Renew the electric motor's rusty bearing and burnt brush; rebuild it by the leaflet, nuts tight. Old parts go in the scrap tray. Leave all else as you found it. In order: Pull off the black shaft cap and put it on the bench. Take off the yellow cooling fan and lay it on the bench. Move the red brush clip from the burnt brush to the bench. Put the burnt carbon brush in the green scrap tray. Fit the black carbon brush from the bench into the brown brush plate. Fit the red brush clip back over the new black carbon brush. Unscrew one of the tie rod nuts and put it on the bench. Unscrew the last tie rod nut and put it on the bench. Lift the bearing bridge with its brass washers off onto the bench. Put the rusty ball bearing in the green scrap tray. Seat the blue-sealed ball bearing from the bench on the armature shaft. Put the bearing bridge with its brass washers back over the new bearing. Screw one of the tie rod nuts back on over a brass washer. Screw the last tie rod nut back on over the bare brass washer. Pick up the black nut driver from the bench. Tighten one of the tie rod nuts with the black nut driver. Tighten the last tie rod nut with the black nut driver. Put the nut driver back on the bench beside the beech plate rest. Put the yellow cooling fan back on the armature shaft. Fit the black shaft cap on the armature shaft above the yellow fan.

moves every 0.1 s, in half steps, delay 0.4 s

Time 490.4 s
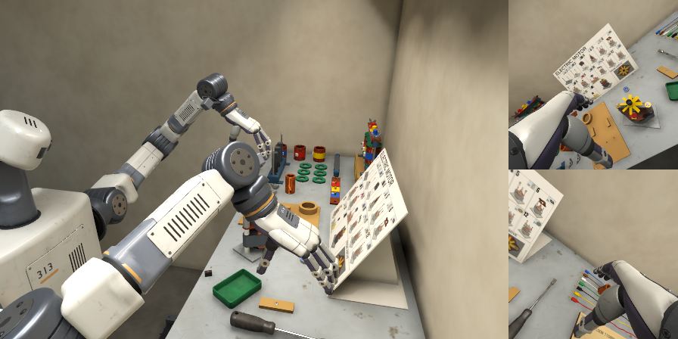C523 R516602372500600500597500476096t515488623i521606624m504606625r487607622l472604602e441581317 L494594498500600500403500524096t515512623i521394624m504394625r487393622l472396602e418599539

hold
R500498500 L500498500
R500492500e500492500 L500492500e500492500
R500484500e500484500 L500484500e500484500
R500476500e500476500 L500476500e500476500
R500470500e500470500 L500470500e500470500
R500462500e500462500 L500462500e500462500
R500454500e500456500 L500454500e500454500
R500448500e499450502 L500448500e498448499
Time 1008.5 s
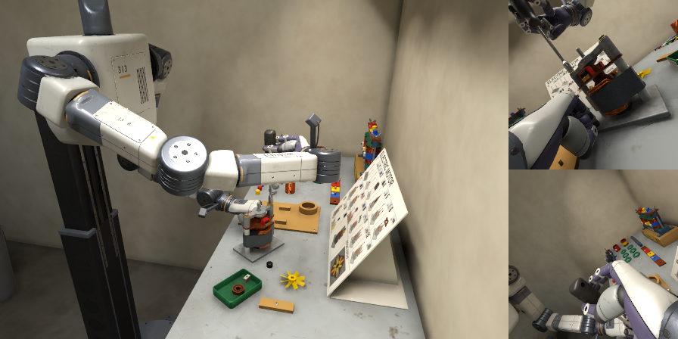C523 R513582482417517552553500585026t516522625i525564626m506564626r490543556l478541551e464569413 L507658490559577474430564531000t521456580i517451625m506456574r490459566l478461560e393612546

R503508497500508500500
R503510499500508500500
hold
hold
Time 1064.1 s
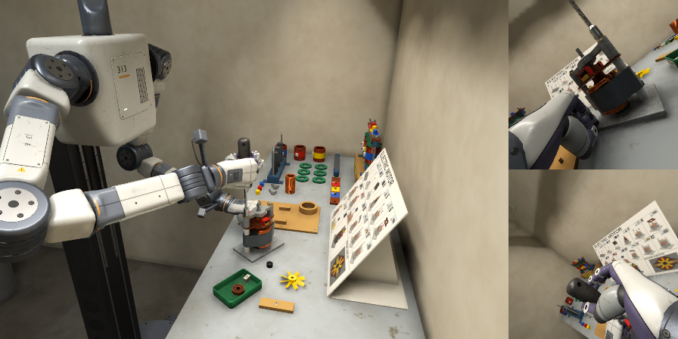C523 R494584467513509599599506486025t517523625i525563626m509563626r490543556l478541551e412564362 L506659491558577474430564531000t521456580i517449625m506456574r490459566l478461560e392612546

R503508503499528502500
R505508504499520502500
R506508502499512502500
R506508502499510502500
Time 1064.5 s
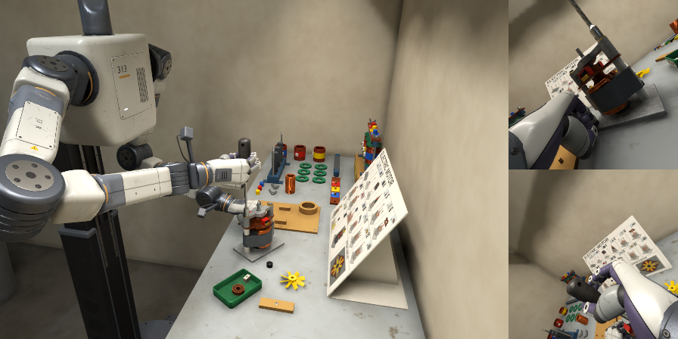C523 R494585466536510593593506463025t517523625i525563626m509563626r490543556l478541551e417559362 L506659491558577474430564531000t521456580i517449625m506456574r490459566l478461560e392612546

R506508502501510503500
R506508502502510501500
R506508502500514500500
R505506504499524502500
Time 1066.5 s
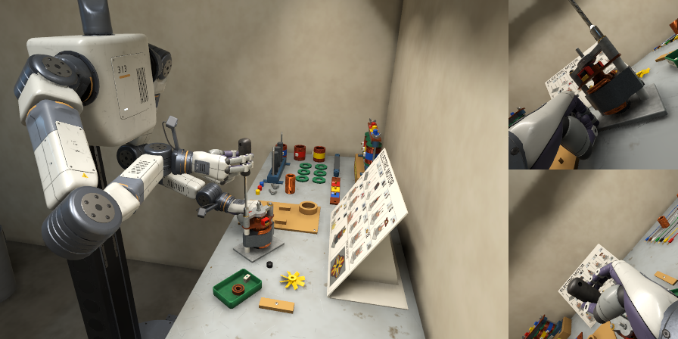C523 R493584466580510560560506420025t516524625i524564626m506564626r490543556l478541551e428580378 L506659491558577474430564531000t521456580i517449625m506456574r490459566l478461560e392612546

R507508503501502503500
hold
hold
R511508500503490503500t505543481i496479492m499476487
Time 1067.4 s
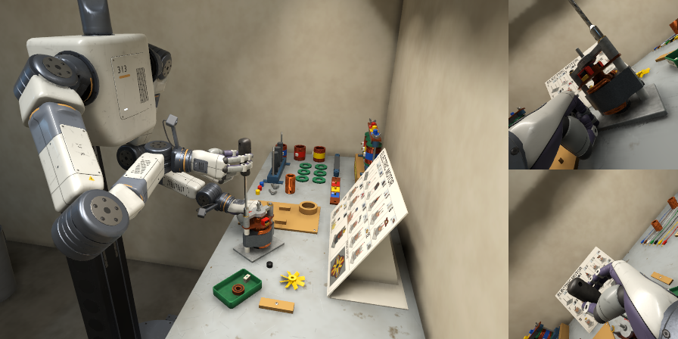C523 R493584466580510559558506419025t516524625i523564626m504564626r490543556l478541551e428579378 L506659491558577474430564531000t521456580i517449625m506456574r490459566l478461560e392612546

R511490500502482501500t504530490m500483492
R511498498502464501500
R515502495502446501500t502529491i499487496m500484493e458418435
R515502495502436501500
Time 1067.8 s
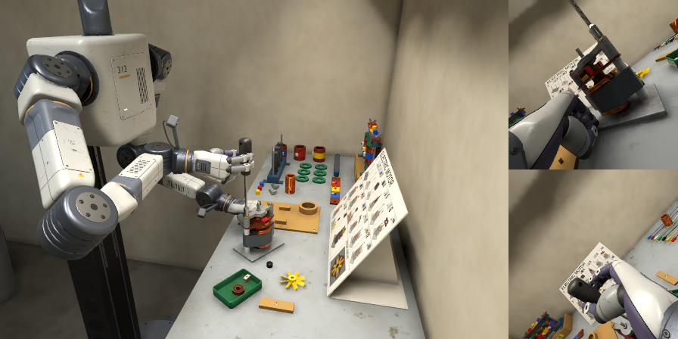C523 R493583465577510564563507423026t515523625i523564626m505564626r490543556l478541551e427577375 L506659491558577474430564531000t521456580i517449625m506456574r490459566l478461560e392612546

R517500494500430500500
R517502496500430500500
R514504497500446500500t501528491i498488496m500485493
R511506498499464502500
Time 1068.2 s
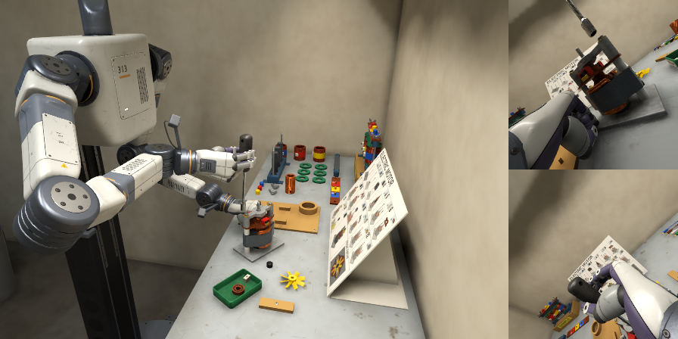C523 R494581466556509582582508443026t517523625i524564626m506563626r490543556l478541551e420564364 L506659491558577474430564531000t521456580i517449625m506456574r490459566l478461560e392612546

R511504500499474502500
R512502502499476502500
R511506500499478502500e465584531
R511506498500478500500t500528491e471582536
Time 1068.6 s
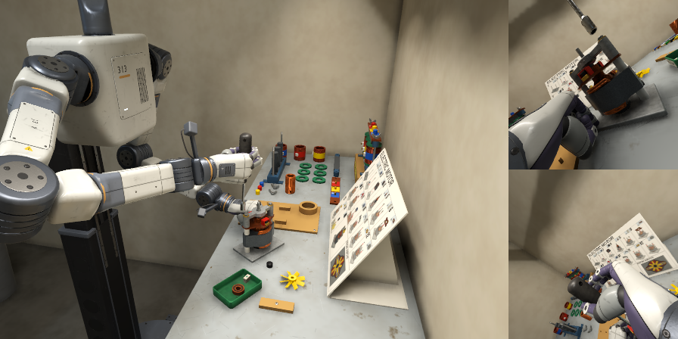C523 R494581466518509598598507481026t517523625i524564626m506563626r490543556l478541551e413560361 L506659491558577474430564531000t521456580i517449625m506456574r490459566l478461560e392612546

R514508497500466500500e494574543
R516500502500448500500e535556548 Li499501499
R519500505500434500500e568540552
R519500505501428498500e595520553 L505534504
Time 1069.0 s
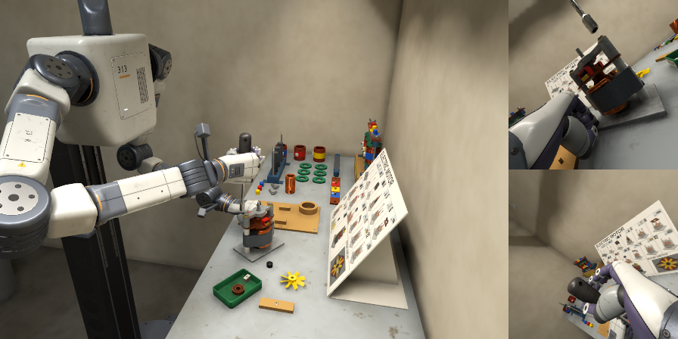C523 R494582466502509600600508498026t517523625i524564626m506563626r490543556l478541551e408574366 L506659491558577474430564531000t521456580i517449625m506456574r490459566l478461560e392612546

R517502506503426499500e611504557
R516502508502426501500
R515502510500428500500
R514502509498432499500
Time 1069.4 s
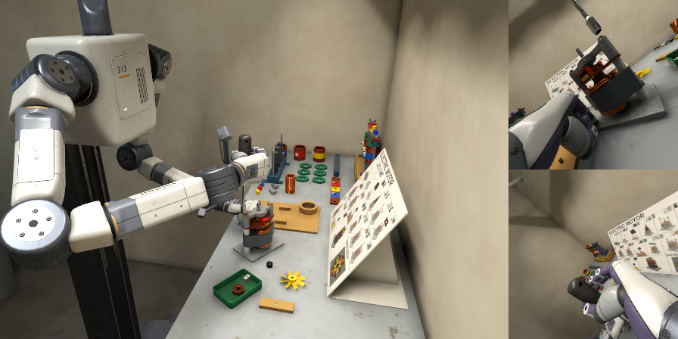C523 R495582466465509593594507534026t516523625i524563626m506563626r490543556l478541551e419583376 L506659491558577474430564531000t521456580i517449625m506456574r490459566l478461560e392612546

R512502509498440499500
R510502508500450500500
R511504506499458502500e565468559
R509504505499464502500e556464549
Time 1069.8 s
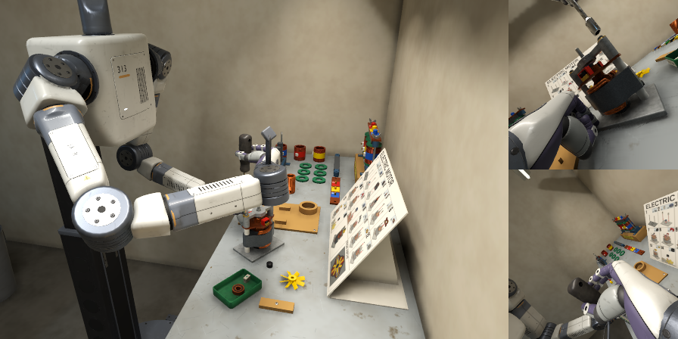C523 R495581467425509565566506575026t516523625i524563626m506563626r490543556l478541551e442580390 L506659491558577474430564531000t521456580i517449625m506456574r490459566l478461560e392612546

R509502504500472500500
hold
Rt500528492
hold
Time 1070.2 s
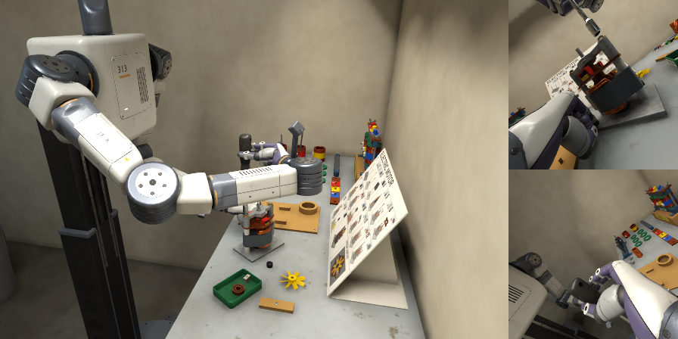C523 R495581467407509536537506593026t516523625i524563626m506563626r490543556l478541551e456574403 L506659491558577474430564531000t521456580i517449625m506456574r490459566l478461560e392612546

hold
hold
Ri499490497
hold
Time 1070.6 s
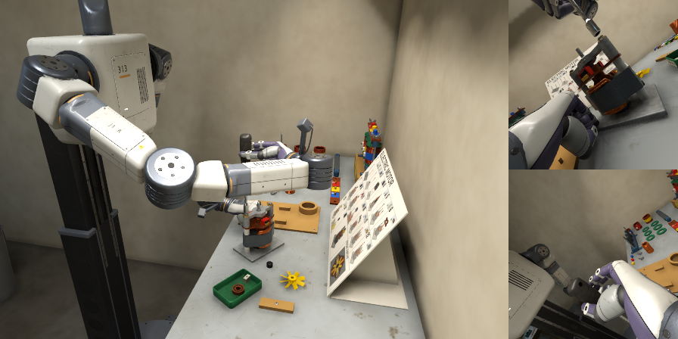C523 R495581468404509528528506596026t516522625i524563626m506563626r490543556l478541551e459572405 L506659491558577474430564531000t521456580i517449625m506456574r490459566l478461560e392612546

R509504499
hold
hold
hold
R508506497
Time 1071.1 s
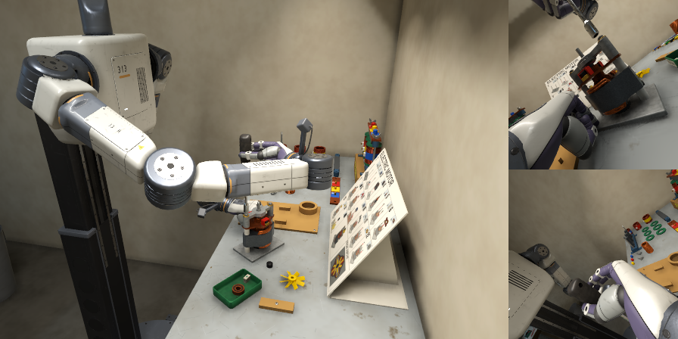C523 R495581467404509528528506596026t515522625i524563626m506563626r490543556l478541551e459572405 L506659491558577474430564531000t521456580i517449625m506456574r490459566l478461560e392612546

R507510494
R507512494500500500500
R506510496
R508508497
R507508498500504500500
Li500501499
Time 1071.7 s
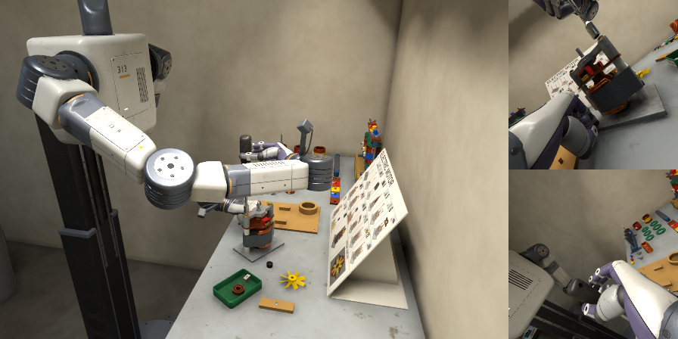C523 R495582467404509528528506596026t515522625i524563626m506563626r490543556l478541551e459573405 L506659491558577474430564531000t521456580i517449625m506456574r490459566l478461560e392612546

R507506498500506500500
R507506498
R507506498499506502500
R509506499
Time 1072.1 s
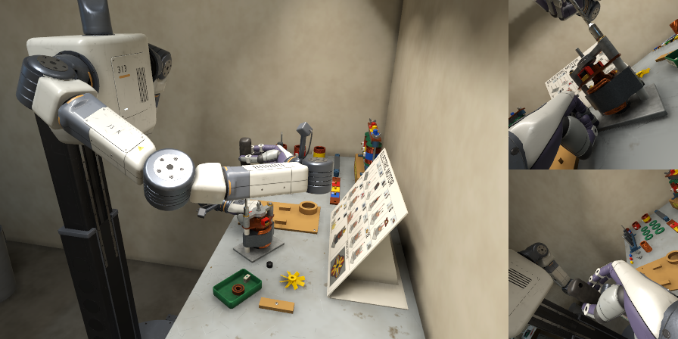C523 R495584467405510529530506595026t515522625i524563626m506563626r490543556l478541551e458573404 L506659491558577474430564531000t521456580i517449625m506456574r490459566l478461560e392612546

R507506498499504502500
R507506498
R507506498502502501500t502529491i498490497
hold
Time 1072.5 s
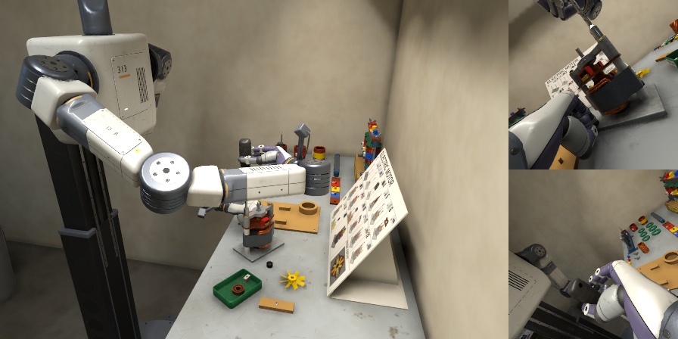C523 R495584466406510533533506594026t515522625i524563626m506563626r490543556l478541551e457574403 L506659491558577474430564531000t521456580i517449625m506456574r490459566l478461560e392612546

hold
R509504499
R509506499499502502500t503540484i497484494m499480490
R507508498499506502500t505547479i496480493m498477488
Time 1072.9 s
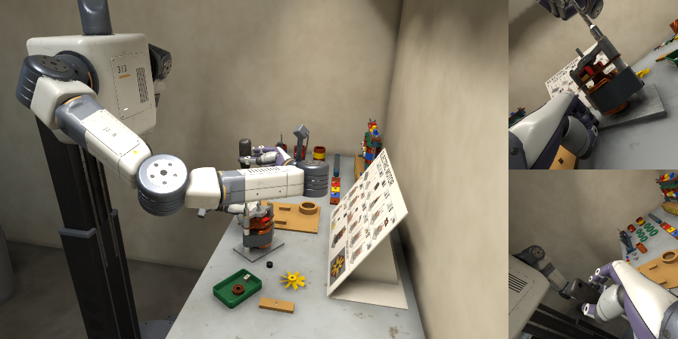C523 R495584466406510534534505594026t515522625i524563626m506563626r490543556l478541551e456575403 L506659491558577474430564531000t521456580i517449625m506456574r490459566l478461560e393612546

R508508497500512500500t505547478i497479492m498476487
R507508494500516500500i497479492
R507506494500520500500m494477488
R506508496499520502500
R508508497499518502500 Li500502499
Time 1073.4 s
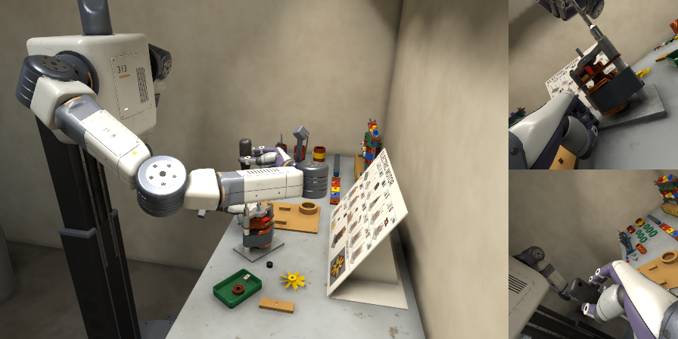C523 R495585466407509536537505593025t517523625i524563626m511563625r490543556l478541551e454575401 L506659491558577474430564531000t521456580i517449625m506456574r490459566l478461560e393612546

R508508497499514502500
R508508497499510502500
R507508498499508502500
R507508498499506502500
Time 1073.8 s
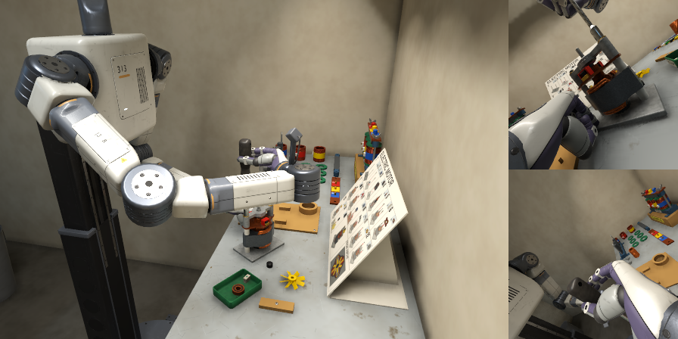C523 R495585466413509548548505587025t517523625i525563626m508564626r490543556l478541551e449578395 L506659491558577474430564531000t521456580i517449625m506456574r490459566l478461560e393612546

R510508497499506502500
R508508497500510500500
R508508497500516500500
R506508496499522502500
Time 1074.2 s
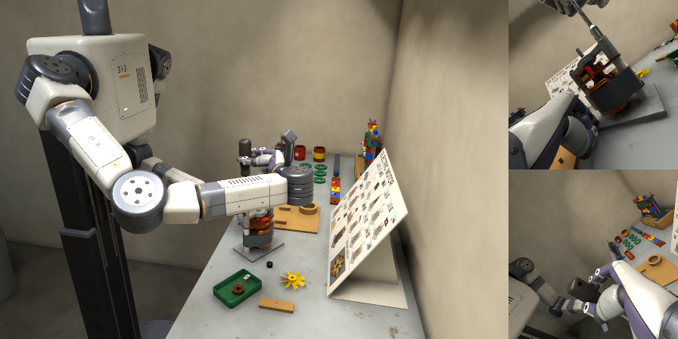C523 R495585466416509553554505584025t517523625i525563626m508564626r490543556l478541551e446579393 L506659491558577474430564531000t521456580i517449625m506456574r490459566l478461560e393612546

R507508494499528502500
R505508493499528502500
R506508496497520501500
R507510498497514501500
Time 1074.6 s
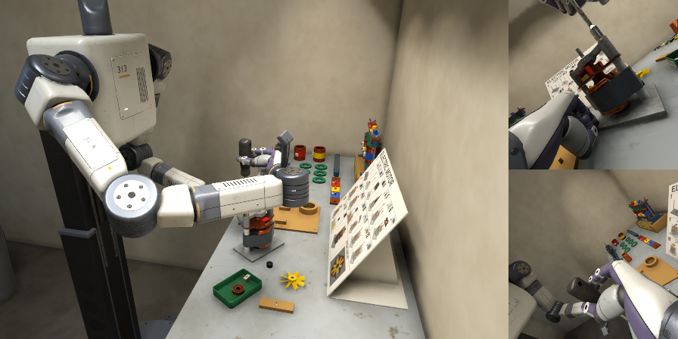C523 R495585466420509560560505580025t517523625i525563626m508564626r490543556l478541551e442580390 L506659491558577474430564531000t521456580i517449625m506456574r490459566l478461560e393612546

R507510498499512502500
R508508497499512502500
R506508496499512502500
R506508496500516500500
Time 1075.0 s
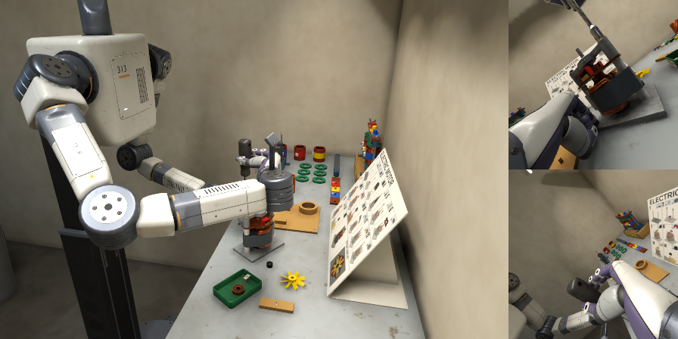C523 R495585466430509571572505569025t517524625i525563626m508564626r490543556l478541551e435582385 L506659491558577474430564531000t521456580i517449625m506456574r490459566l478461560e393612546

R506510496499524502500
R504508495499530502500
R504508495499532502500
R504508495499528502500
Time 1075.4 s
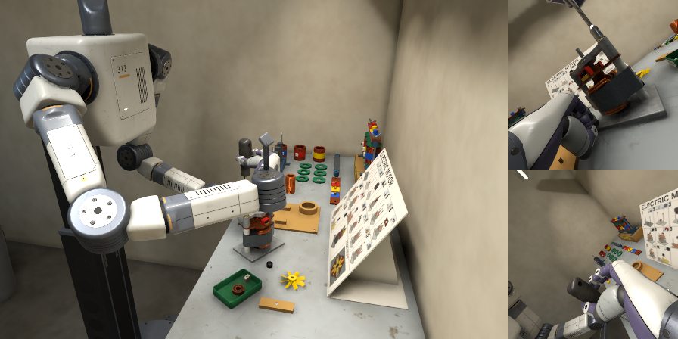C523 R495585466436509577577506563025t517524625i525563626m508564626r490543556l478541551e431583383 L506659491558577474430564531000t521456580i517449625m506456574r490459566l478461560e393612546

R506510496499522502500
R508508497499516502500
R507508498499512502500 Li500503499
R507508498499512502500
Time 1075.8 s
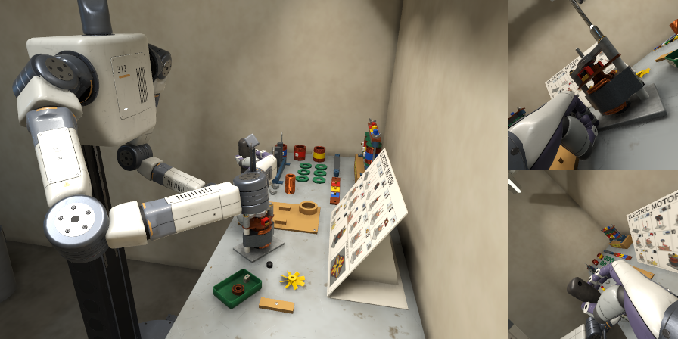C523 R495585466452509587588506547025t517524625i525563626m508564626r490543556l478541551e421584378 L506659491558577474430564531000t521456580i517449625m506456574r490459566l478461560e393612546

R507508498499512502500
R505508498499516502500t503546479m497475487
R504508495499524502500
R501508496499530502500
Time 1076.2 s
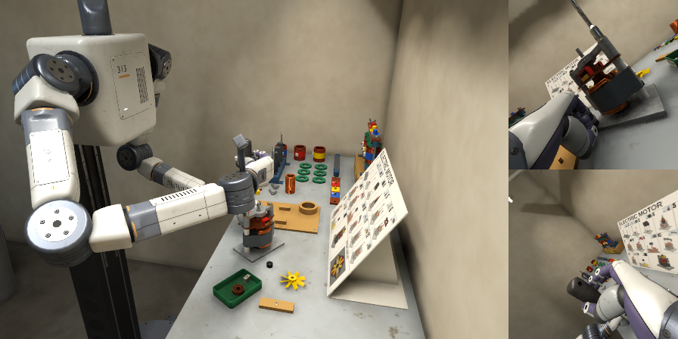C523 R495585466461509592592506538025t517524625i525563626m508564626r490543556l478541551e417584376 L506659491558577474430564531000t521456580i517449625m506456574r490459566l478461560e393612546

R503510497497532501500
R503510497499534502500
R503510497499534502500
R503508497499530502500 Li500503498
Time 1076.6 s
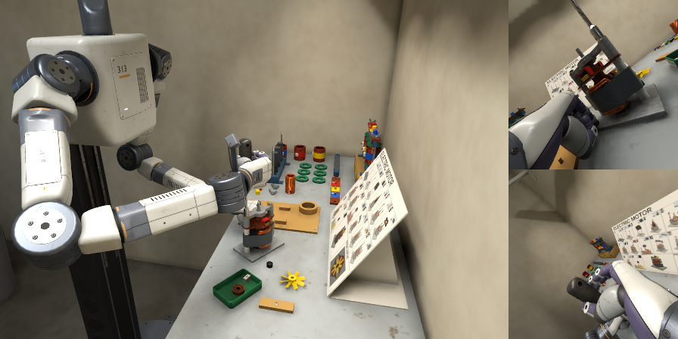C523 R494585465473509596596506526025t516524625i525563626m507564626r490543556l478541551e411584374 L506659491558577474430564531000t521456580i517449625m506456574r490459566l478461560e393612546

R505508498499520502500
R507508498500514500500
R507508498499512502500
R505508498499512502500
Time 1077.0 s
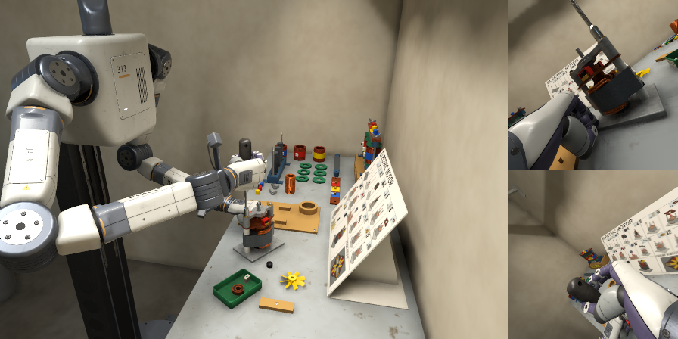C523 R494585465495509599600506505025t516524625i525563626m507564626r490543556l478541551e405580369 L506659491558577474430564531000t521456580i517449625m506456574r490459566l478461560e393612546

R505508498499512502500
R506508500500516500500
R504508500500524500500
R504508495499532502500
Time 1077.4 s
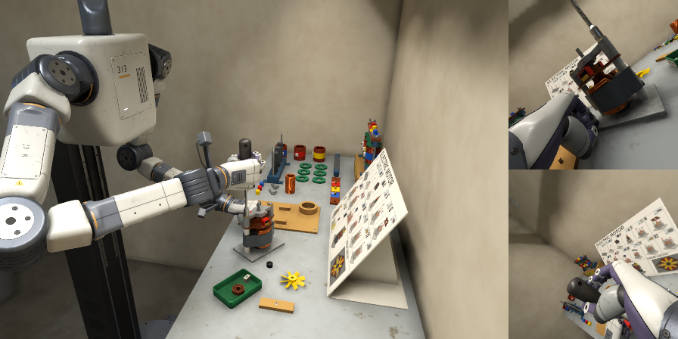C523 R494584465504509599600506495025t516524625i525563626m507564626r490543556l478541551e405576366 L506659491558577474430564531000t521456580i517449625m506456574r490459566l478461560e393612546

R504508495499534504500
R503508499499534504500 L502534505
R502508501499532502500
R504508500499528502500
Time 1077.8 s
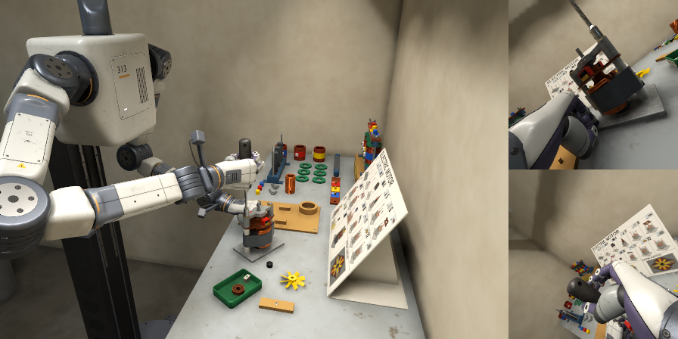C523 R494584465517508598598506482025t516524625i525563626m507564626r490543556l478541551e413561361 L506659491558577474430564531000t521456580i517450625m506456574r490459566l478461560e393612546

R506508500499522502500
R506508500499516502500
R509502499500500500500
hold
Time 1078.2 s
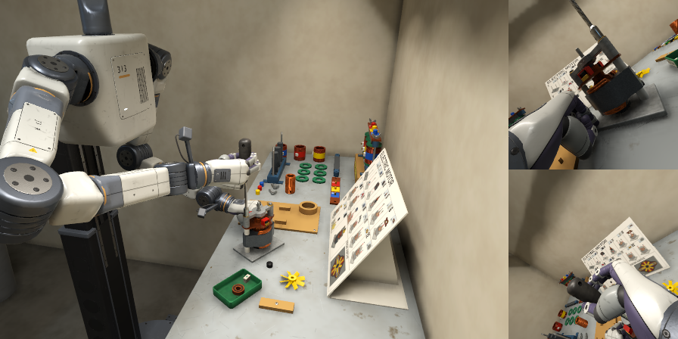C523 R494585465538509592592507461025t516524625i525563626m507564626r490543556l478541551e416561362 L506659491558577474430564531000t521456580i517449625m506456574r490459566l478461560e393612546

R510504497
hold
hold
R508504501499506502500
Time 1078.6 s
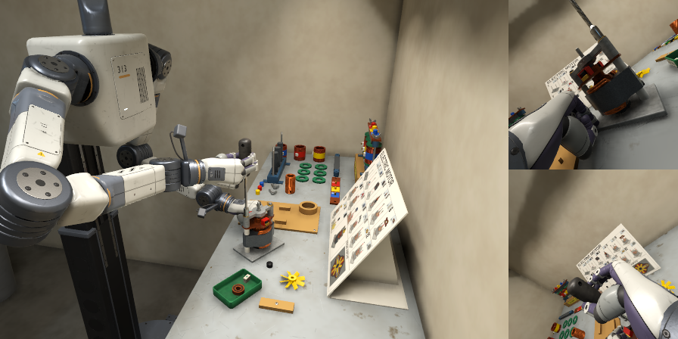C523 R494584465543509590590507457025t516524625i525563626m507564626r490543556l478541551e417561362 L506659491558577474430564531000t521456580i517449625m506456574r490459566l478461560e393612546

R506506500499514502500
R506506500500518500500
R504506500500518500500
R506506500500518500500m498474486
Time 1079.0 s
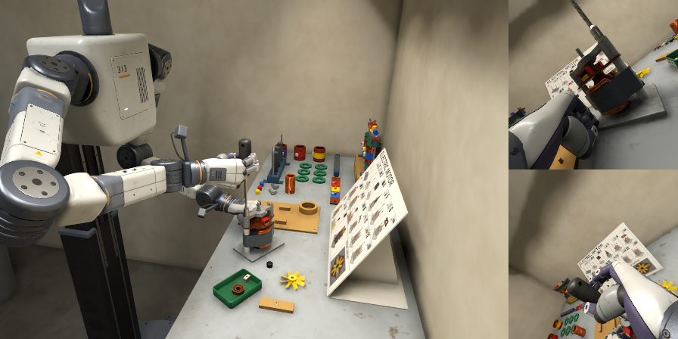C523 R494584465543509590590507456025t516524625i525563626m507564626r490543556l478541551e417561362 L506659491558577474430564531000t521456580i517449625m506456574r490459566l478461560e393612546

R504506500499518502500
R506506500499514502500
R506506500501510503500
R507506498501508503500
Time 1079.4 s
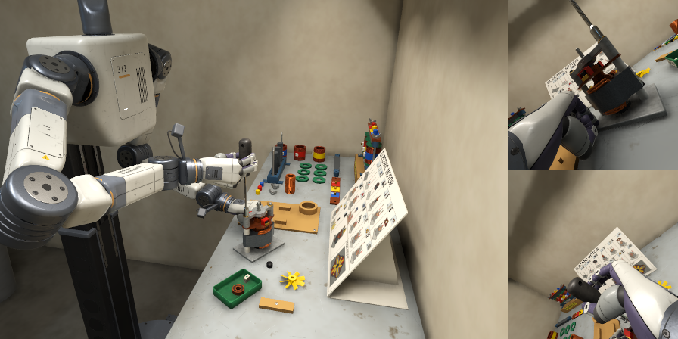C523 R494584465553509584584506446025t516524625i525563626m507564626r490543556l478541551e419565365 L506659491558577474430564531000t521456580i517449625m506456574r490459566l478461560e393612546

R507506498499508502500
R507508498500508500500
R506508500500508500500
R506506500499512502500
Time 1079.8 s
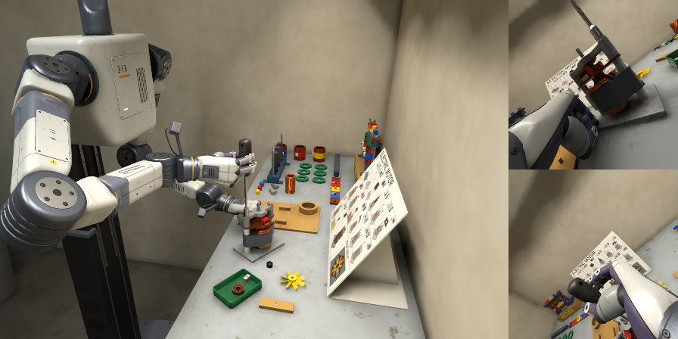C523 R493584465559509580580507441025t515524625i524563626m505564626r490543556l478541551e420567366 L506659491558577474430564531000t521456580i517449625m506456574r490459566l478461560e393612546

R506506500501514503500
R506508500501514503500
R506508500499510502500
R507506498499508502500
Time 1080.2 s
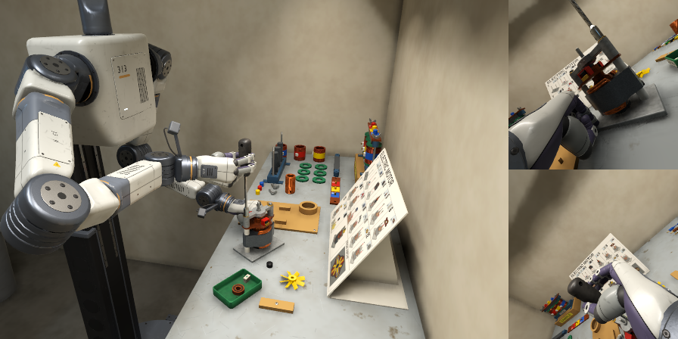C523 R493584465563509577577506437025t515524625i524564626m505564626r490543556l478541551e421569368 L506659491558577474430564531000t521456580i517449625m506456574r490459566l478461560e393612546

R507506498499508502500
R507506498499508502500
R506508500499508502500
R506508500502512501500
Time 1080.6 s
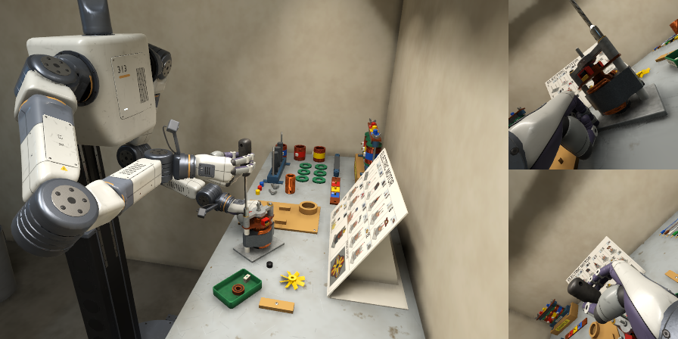C523 R493584465567509573573506432025t515524625i524564626m505564626r490543556l478541551e422572370 L506659491558577474430564531000t521456580i517449625m506456574r490459566l478461560e393612546

R506508500502516501500e516520521
R506506500499514502500e516518521
R509506499499510502500t505545479i496478491m500474485
R507506498499508502500
